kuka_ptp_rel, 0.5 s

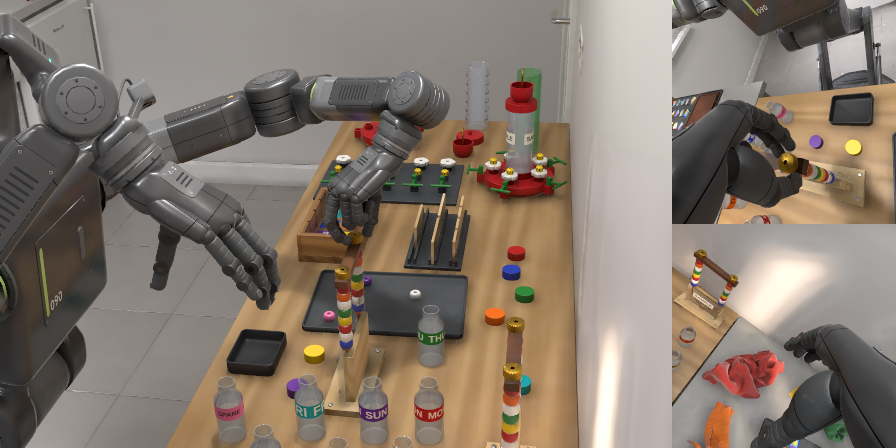R joints 134 59 -78 99 -87 103 -140, 436 -303 432, 0 0 -100, 100 0 0, 96, tips 15 -12 123, 21 106 124, 4 106 125, -13 107 122, -28 104 102. L joints 109 30 -89 63 135 -111 -98, 489 167 247, 0 0 -100, 80 60 0, 24, tips 15 -28 125, 24 -66 126, 7 -66 125, -10 -41 66, -21 -39 59. Torso joints 234. Base. Camera 745 -1081 914, -20 87 -46, 98 20 -5

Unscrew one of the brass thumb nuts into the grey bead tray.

L: PTP_REL {A1 0.01, A2 0.08, A3 0.03, A4 0.16, A5 0.02, A6 0.04, A7 0.08}
L: GRIP(14.8)
L: SET_thumb({thumb_x 0.1, thumb_y -0.2, thumb_z 0.1})
L: SET_index({index_x 0.5, index_y 7.9, index_z 0.2})
L: SET_middle({middle_x -1.0, middle_y -0.6, middle_z 0.2})
